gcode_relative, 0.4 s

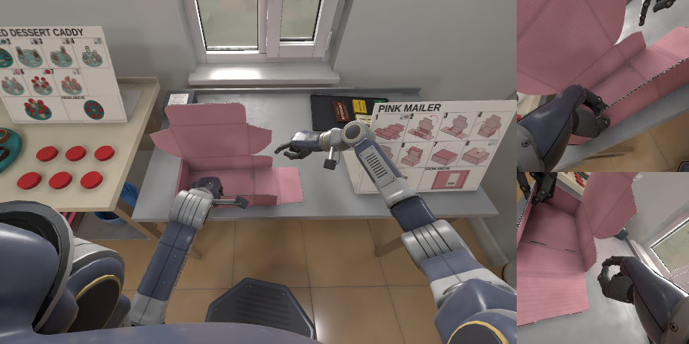R 574 -26 820, 6 20 -98, 32 92 21, 0, tips 33 78 94, 29 110 121, 5 40 64, -10 38 59, -22 38 55. L 371 192 814, 3 0 -100, -97 -24 -3, 0, tips 15 -40 124, 25 -52 125, 7 -52 124, -11 -43 56, -22 -42 51. Base. Head 10 57. Camera 98 11 1429, 54 10 -83, 18 -98 0

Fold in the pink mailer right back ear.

T1 G91 G1 X-13.5 Y31.7 Z-13.1 A1.6 B-0.6 C2.1 S0.0
T2 G91 G1 X0.5 Y0.1 Z-0.2
